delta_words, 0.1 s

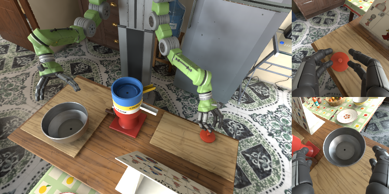R -367 598 504, 28 72 -64, -96 17 -23, 126, tips 19 -86 140, 18 86 139, -18 86 139, -18 -86 139. L 368 709 422, 29 72 -63, -90 -1 -43, 40, tips 18 28 147, 18 -28 147, -18 -28 146, -18 28 146. Base. Camera 807, 4 76 65, 100 -5 0

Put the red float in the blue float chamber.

R left 45 down 27 near 19 cw 4 tipright 2i500500500m500500500r500500500 L right 0 open 1t500500500i500500500m500499500r500500500 B500500500
